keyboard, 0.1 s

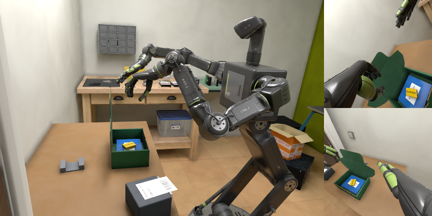R -119 263 1193, 23 80 -55, -95 6 -31, 30, tips 57 103 74, 26 143 96, 4 153 102, -18 145 97, -40 123 85. L -95 262 918, -31 94 -11, 92 26 -30, 29, tips 16 -27 123, 21 -69 125, 4 -72 125, -13 -72 122, -27 -74 109. Base. Camera 547, 2 32 95, 100 -5 0

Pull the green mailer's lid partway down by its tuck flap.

R> a3 f2 s4 k3 e1 l3 x1 L> a6 r12 s5 i1 q4 j1 z6
